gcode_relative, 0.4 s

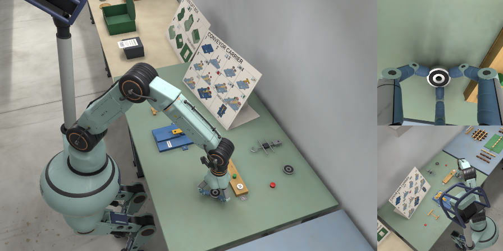R 374 -332 6, -1 1 -100, 97 -26 -1, 39, tips 0 -30 133, 23 13 132, -23 13 132. Base. Camera 45 -961 1105, 23 66 -72, 94 -33 0

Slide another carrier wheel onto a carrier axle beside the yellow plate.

G91 G1 X2.5 Y29.9 Z55.7 A-14.0 B-7.9 C5.6 S24.3
M100 (middle) -0.9 -0.3 -0.3
